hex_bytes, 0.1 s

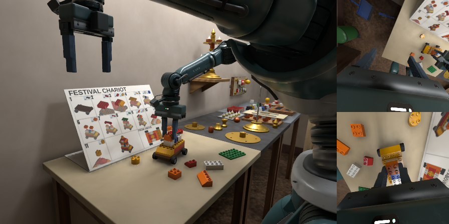R 10 250 748, -1 100 -3, -88 0 48, 30. L -180 1 480, -1 100 1, 48 0 88, 88. Base. Camera 346, 1 21 98, 100 -3 0

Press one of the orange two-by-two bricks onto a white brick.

800800800800800800FED800800800800800800324800800800
